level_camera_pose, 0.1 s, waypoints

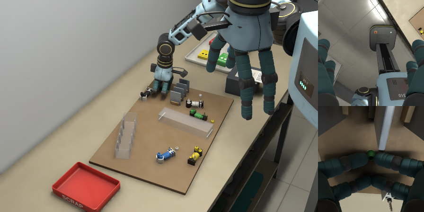R 12 1035 1417, -7 100 2, -29 0 -96, 6, tips 19 -11 109, 19 11 109, -19 7 109, -19 -7 109. L 126 406 578, 0 100 0, -32 0 95, 112, tips 19 66 131, 19 -66 131, -19 -66 131, -19 66 131. Base. Camera 1040, 0 61 79, 100 0 0
R503759604493600502471500404006t500500500i500500500m500500500r500500500 L532602395500600500468500595112t500500500i500500500m500500500r500500500 B500500500

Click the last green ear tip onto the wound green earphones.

R503759604493600502470500404001t500502500i500498499m500499500r500501500 B500500501
